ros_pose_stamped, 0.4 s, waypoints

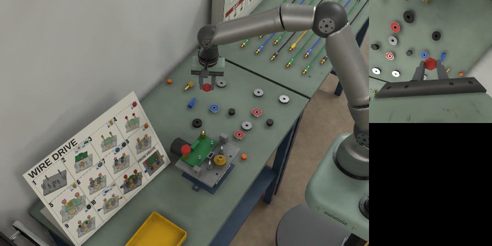R 598 85 153, 0 0 -100, 87 50 0, 29. Base. Camera 43 991 1249, 37 -51 -78, -82 -58 -1
pose: {position: {x: 0.5977, y: 0.0852, z: 0.1531}, orientation: {x: 0.499, y: 0.866, z: -0.001, w: 0.003}}
gripper: {position: 0.0291}
base: {forward: 0.0000, left: 0.0000, turn_left: 0.000}

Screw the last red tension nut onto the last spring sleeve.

pose: {position: {x: 0.5577, y: 0.1550, z: 0.1705}, orientation: {x: 0.202, y: 0.979, z: 0.000, w: 0.001}}
gripper: {position: 0.0002}
base: {forward: 0.0000, left: 0.0002, turn_left: 0.000}
